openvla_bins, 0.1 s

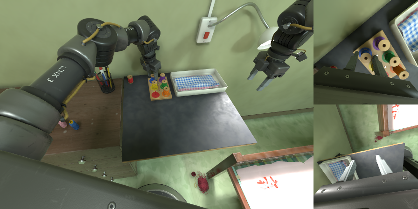R 437 -96 588, 0 62 79, 14 78 -61, 60. L -23 -169 784, 11 51 85, 74 53 -42, 42. Base. Camera 562, 0 -62 -78

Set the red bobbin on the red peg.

128 128 128 128 128 128 140 114 126 125 131 117 112 97 128 128 128
